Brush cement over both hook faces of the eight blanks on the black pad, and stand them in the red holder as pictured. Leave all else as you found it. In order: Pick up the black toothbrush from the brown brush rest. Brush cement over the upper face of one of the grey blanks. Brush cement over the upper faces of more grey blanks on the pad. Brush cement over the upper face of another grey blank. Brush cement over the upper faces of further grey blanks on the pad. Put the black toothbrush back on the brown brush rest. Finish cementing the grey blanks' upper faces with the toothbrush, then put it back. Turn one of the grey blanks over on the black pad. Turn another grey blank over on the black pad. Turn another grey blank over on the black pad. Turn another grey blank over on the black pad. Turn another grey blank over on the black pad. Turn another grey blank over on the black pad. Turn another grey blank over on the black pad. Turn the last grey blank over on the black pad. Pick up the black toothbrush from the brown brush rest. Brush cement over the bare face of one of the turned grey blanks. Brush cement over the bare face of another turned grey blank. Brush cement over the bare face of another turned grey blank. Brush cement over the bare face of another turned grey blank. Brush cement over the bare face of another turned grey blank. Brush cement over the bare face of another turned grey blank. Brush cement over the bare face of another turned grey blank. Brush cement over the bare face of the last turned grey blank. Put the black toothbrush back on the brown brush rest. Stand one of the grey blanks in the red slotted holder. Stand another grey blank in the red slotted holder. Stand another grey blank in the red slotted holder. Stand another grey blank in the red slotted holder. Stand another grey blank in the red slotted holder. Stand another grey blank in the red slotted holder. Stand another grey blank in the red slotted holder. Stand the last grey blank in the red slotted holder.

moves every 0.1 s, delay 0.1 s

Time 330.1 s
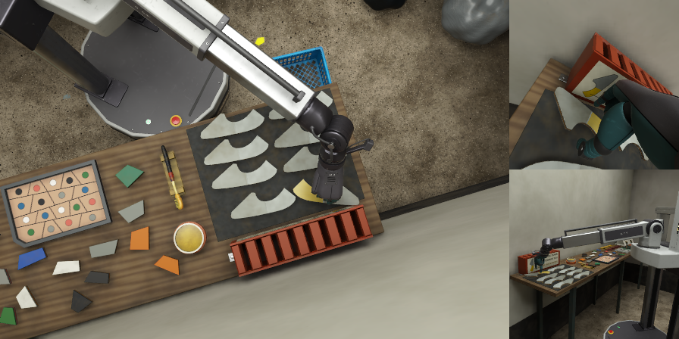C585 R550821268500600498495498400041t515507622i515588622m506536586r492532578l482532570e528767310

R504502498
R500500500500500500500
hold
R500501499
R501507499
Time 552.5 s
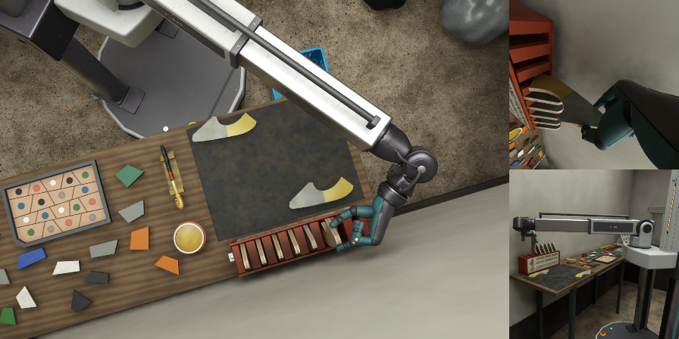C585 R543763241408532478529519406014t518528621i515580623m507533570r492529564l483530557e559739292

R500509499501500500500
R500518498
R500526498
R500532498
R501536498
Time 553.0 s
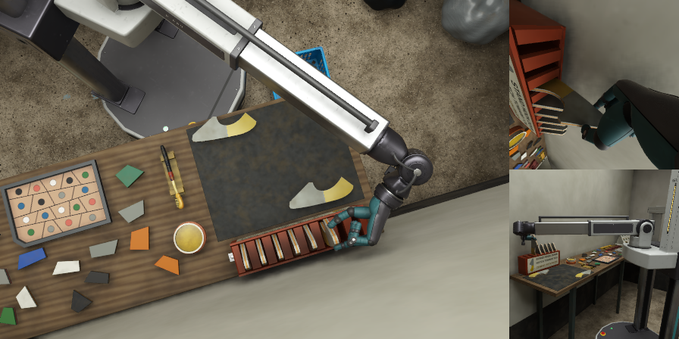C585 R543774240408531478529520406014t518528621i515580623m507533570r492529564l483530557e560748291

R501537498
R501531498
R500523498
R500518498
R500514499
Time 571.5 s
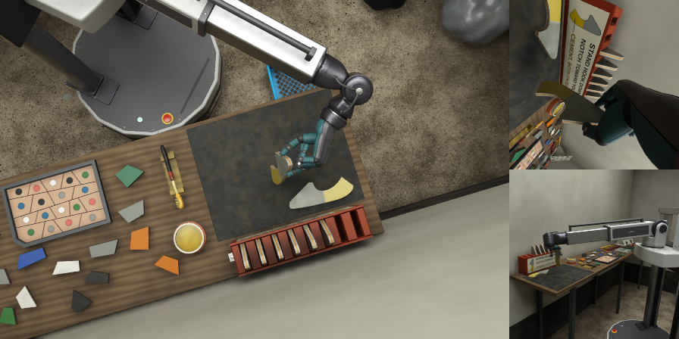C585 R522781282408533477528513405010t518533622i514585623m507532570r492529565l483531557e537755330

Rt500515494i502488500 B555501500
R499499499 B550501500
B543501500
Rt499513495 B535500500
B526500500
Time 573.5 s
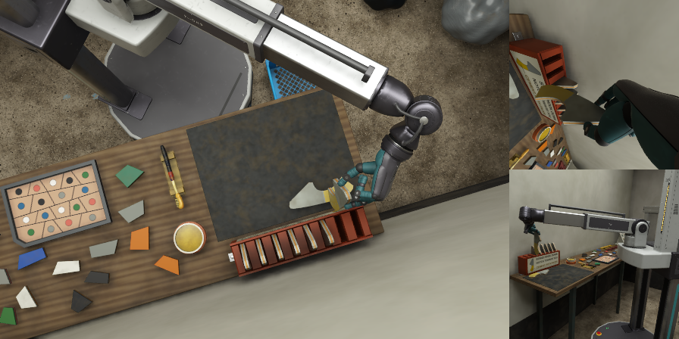C585 R546755265418554483528513405010t516535622i515586622m507532570r492529565l483531557e556725311

R500496499
hold
hold
R504502488502500499500
R507504476504500498500
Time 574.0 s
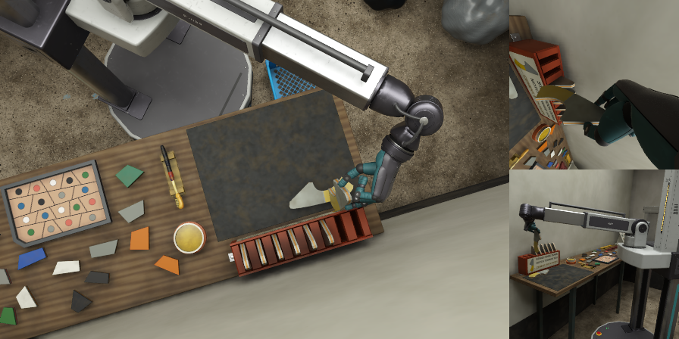C585 R546753264418555483529513405010t516535622i515586622m507532570r492529565l483531557e555722311

R510505465505499498500
R513506460504499498500
R510508465502499498500
R507510476
R503506489
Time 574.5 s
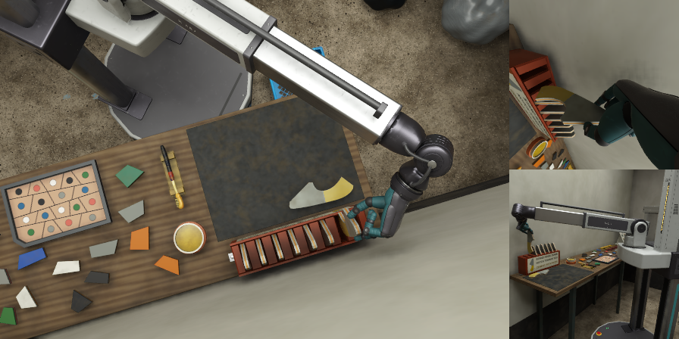C585 R552758246420559486530519406010t516535622i515586622m507532570r492529565l483531557e560723291

R501502497
hold
hold
hold
hold
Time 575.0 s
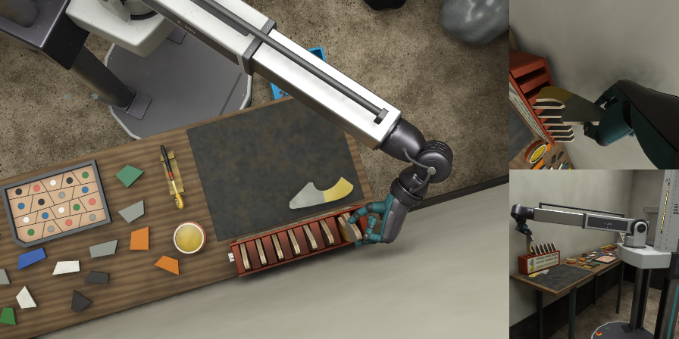C585 R552758245421559486530518407010t516535622i515586622m507532570r492529565l483531557e560723291

R501500500500500502500
R501502499499500504500
R501508499
R501513499500500501500
R500509499
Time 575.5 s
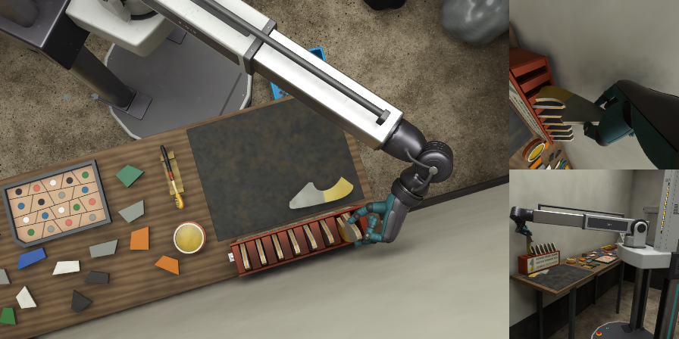C585 R552761245418556485530519406010t516535622i515586622m507532570r492529565l483531557e562726291

hold
hold
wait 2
R501509499500499501500
R501519499
R500527499
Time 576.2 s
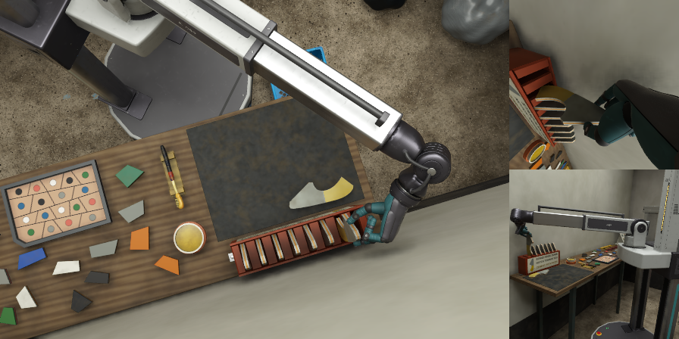C585 R552764244418556485530519407010t516535622i515586622m507532570r492529565l483531557e562729291

R500532499
R500536498
R501536498
R501531498
R501524498
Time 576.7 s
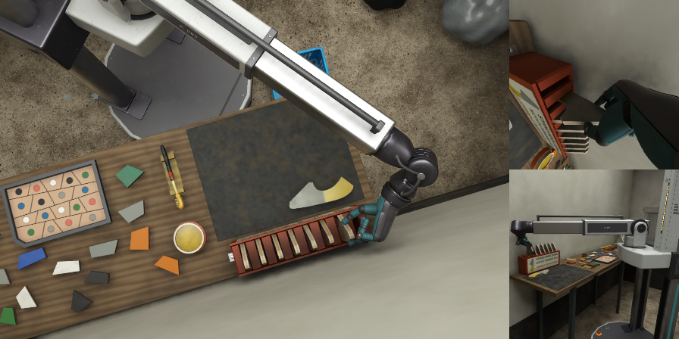C585 R552783244418555485530519407010t516535622i515586622m507532570r492529565l483531557e563748290

R500517499
R500513499
R500508499
hold
hold
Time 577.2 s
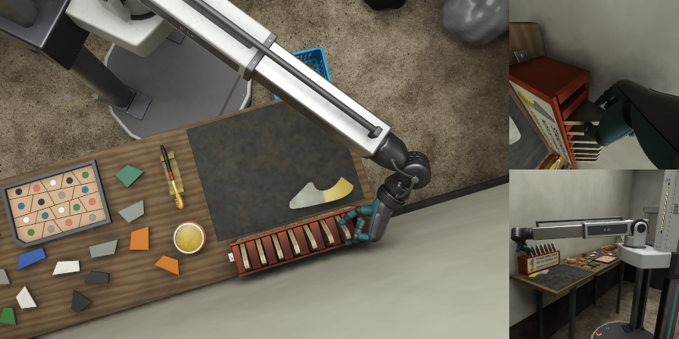C585 R552791243418555485530519407010t516535622i515586622m507532570r492529565l483531557e563753290

R500499500t501509497i501489501
R500498500t500503499i500496500r500500499
Rt500499500i499500500r500500501l500500501
R502497500i500501500r499500500l499500500
R509493503t500499500r500500499l500500499
R514490510t500498500i501501500m500500501r500501500l500500501
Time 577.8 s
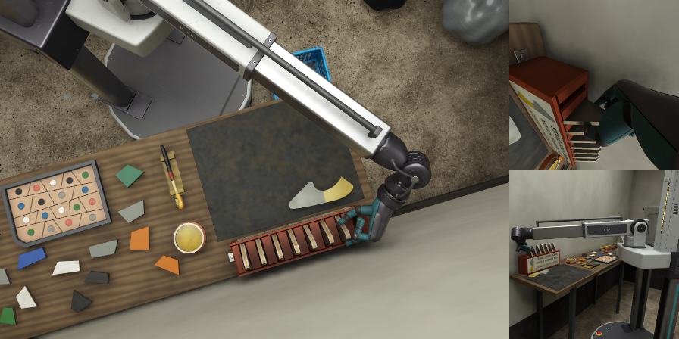C585 R553790243418555485530519407012t516533622i515588622m507532570r492529565l483531557e563752290

R509492524t499490500i500502500m500501508r500501505l500500506
R499495538500500499500t499483500i500504499m500502509r499501506l500501509
R490499544501500496500t499480500i500506499m500502509r499500503l500500505
R484504541502500493500t500482500i500507498m499503508r500501503l500500506
R484508530503501489500t500486500i500507498m499502507r500501503l500500505
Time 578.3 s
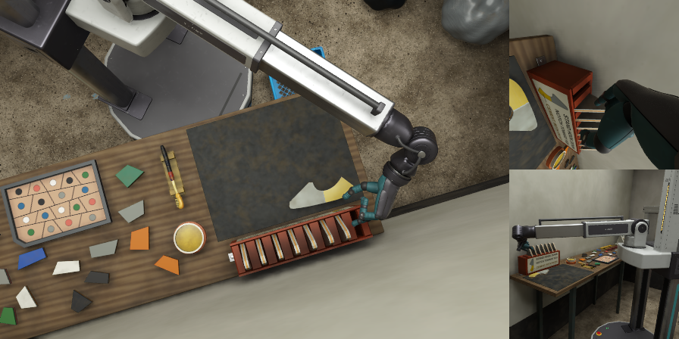C585 R555787258420558485531519407030t515518622i515592622m507534579r492530571l482531563e562749303

R485511517504501485500t500492500i500504499r500501503
R487512507505501483500i500501500m500501503r500501503l500501503
R488512503505500483500i500498501r500501503
R489511500505500483500l500501502
R489512499504501482500i500497501l500501502
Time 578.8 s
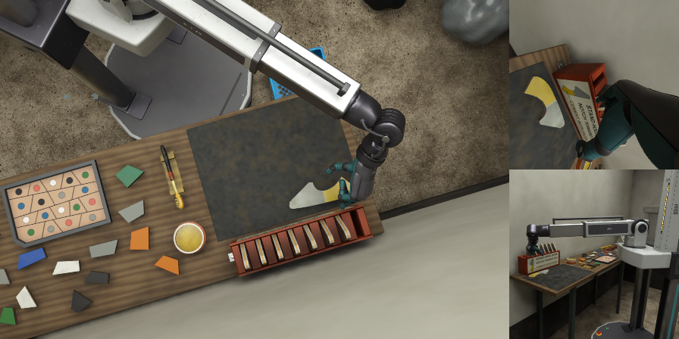C585 R547794268441580490536516408048t515504622i515597621m506536587r492532577l482531568e541746310

R490512498504501482500l500501502
R490512497504500483500i500497501r500499501
R490513497505500483500
R489513497505500483500i500497501
R489513496504500483500
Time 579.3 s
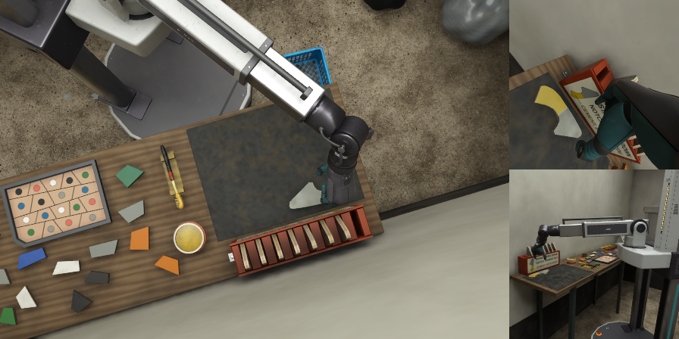C585 R543801268467594497540511409046t515504622i515593621m506536587r492531578l482532570e526747308

R490513497504501483500
R490513497504501483500
R489514497504500482500
R489515497504500482500
R487517496504500483500
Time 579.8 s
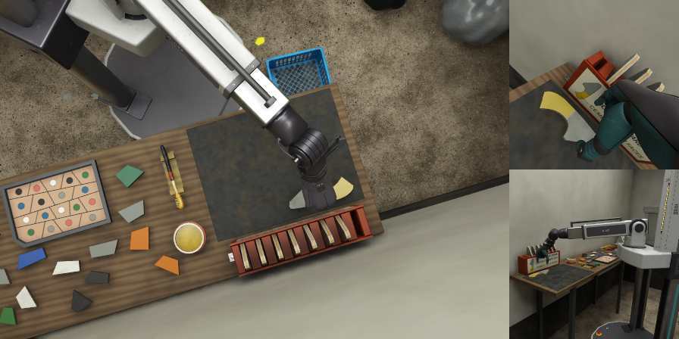C585 R537809266502600506542504410045t515504622i515591622m506536587r492531578l482532570e502755304

R483522495504500484500
R479527494504501486500
R480525494502501492500
R485518496501500497500
R493510498
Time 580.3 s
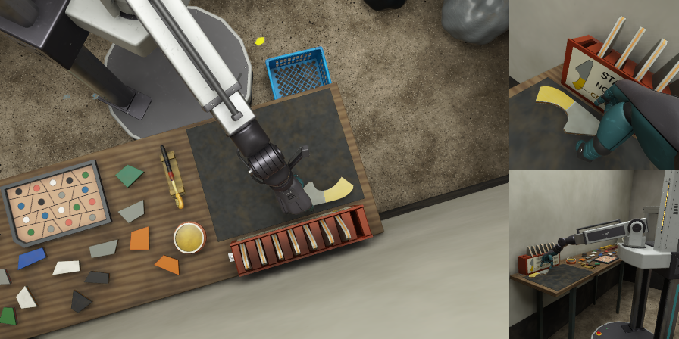C585 R529820264524596511542500409045t515504622i515591622m506536587r492531578l482532570e488766301

hold
hold
hold
Rt501504501
Rt501512501
Rt501512501
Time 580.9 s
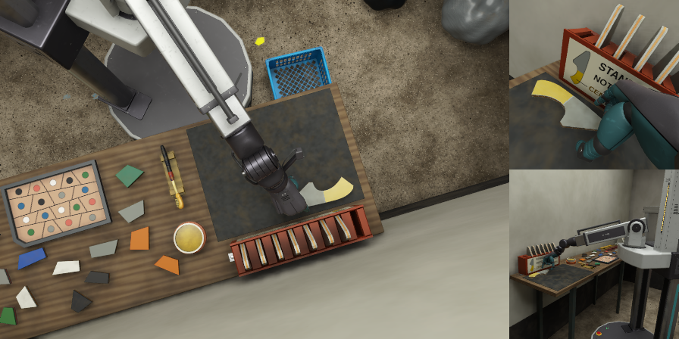C585 R527823263525596512543500410044t515505622i515591622m506536587r492531578l482532570e486768301

Rt501511501
Rt501508500
hold
hold
Rt501503500
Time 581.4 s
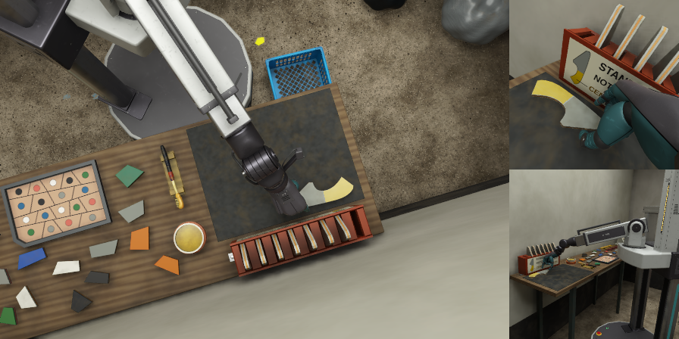C585 R528823263525596512543500410029t517520623i515591622m506536587r492531578l482532570e486768301

Rt501504500
hold
Rt500503499
Rt500502499
R500501499t500502499
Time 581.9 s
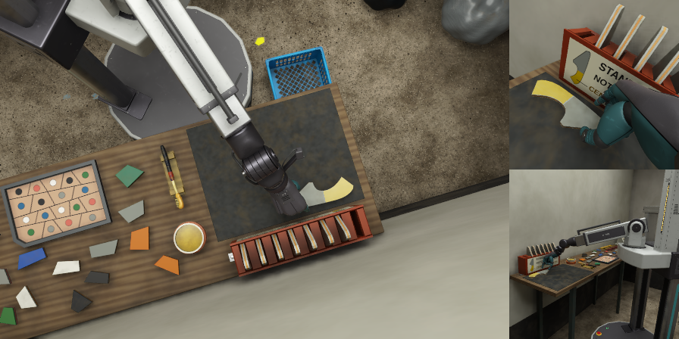C585 R528823263525596512543500410023t518526622i515591622m506536587r492531578l482532570e486768301

R500507499t501503499
R500514499
R500516499t500502500
R500515499
R500509500
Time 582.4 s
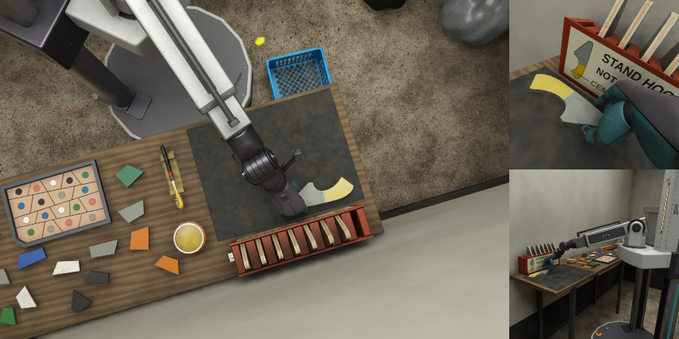C585 R527829263525596512543500410020t518529622i515591622m506536587r492531578l482532570e486774300

R500503500
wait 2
Rt496498501i500497501
R501502499t496499501i500495501
Ri500495501
R501502499t496500500i499495500
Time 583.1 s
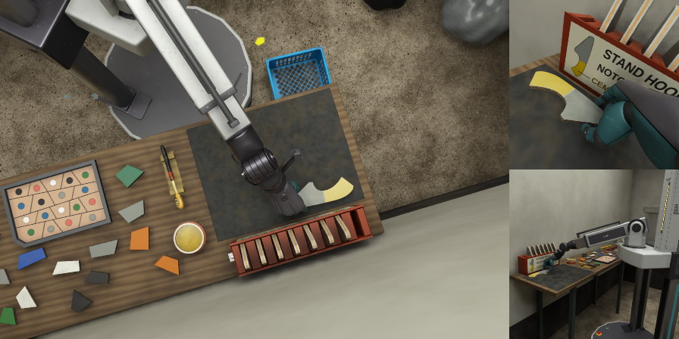C585 R527829263525596512543500409018t519530622i515589622m506536587r492531578l482532570e486774300

Ri500495500
Rt497498500i500501500
Rt497502499i500494501m500500499r500500499l501500500
Rt498507498i501488501m500498496r500499496l501499497
Rt498511497i501483500l502499496
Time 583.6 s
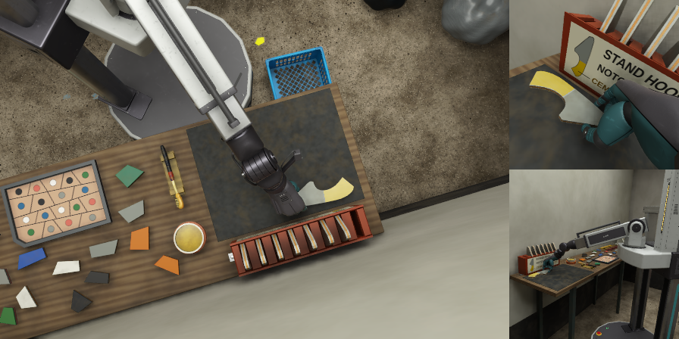C585 R527829263525596512542500409016t518529621i515584623m506536586r492531578l482532570e486774300

Ri501486500m500498496r500499496
R501498500m500498496r500499496l502500496
R501491500500501501500i501488500m500498496r500499496l501499496
R503479499501502503500t500512496m501499496r500499496l501499496
R505465499501503505500m501499496r500499496l501499496
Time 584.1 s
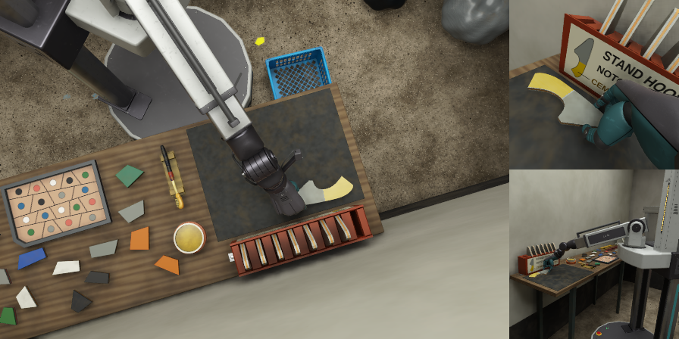C585 R527828263524596512542501409013t516529622i515581623m506533580r492529573l483531564e486772300

R506455499501504506500m500499496r500499496l501500496
R506451500502505507500m500499496r500499496
R506450500502505507500t502512496m500499496r500499496l500500498
R505449499502505507500
R508452500501504509500m500500497r500500497l500501499
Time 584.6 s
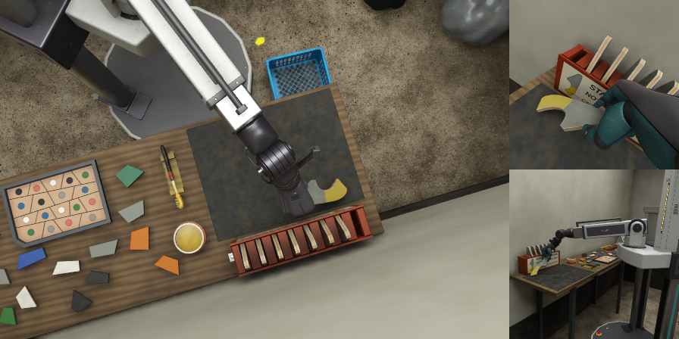C585 R529801263513598513533508406012t517529621i515581623m507532573r492528567l484530558e495745301

R512456501499502513500
R515464501497500516500
R517471501496499517500m500501498r500501498
R518477502496498517500
R517481503496497517500
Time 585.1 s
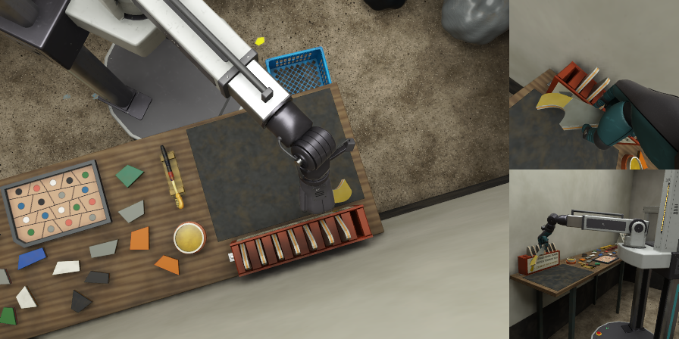C585 R535780264487599509528512405013t517529621i515581623m507532570r492528565l483531557e515728303

R517482503495497517500
R517483503495498517500
R517482502496498516500
R517482502496497516500
R516483502495497517500
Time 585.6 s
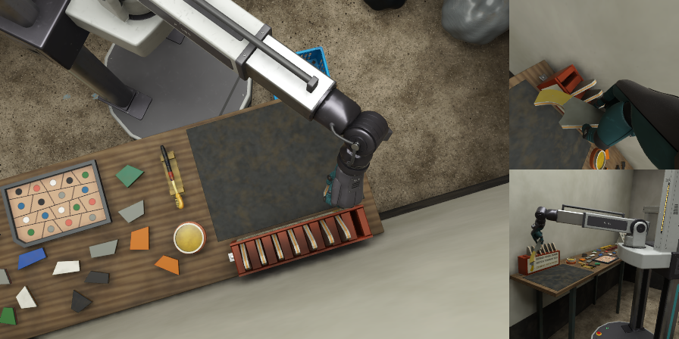C585 R542771265459591500528513405013t517530621i515581623m507532570r493529565l483531557e532723305

R517483503495497517500
R517483503495498517500
R516483503495498517500
R515484502496498516500
R515484502496498516500t502512496i500488500r499500498
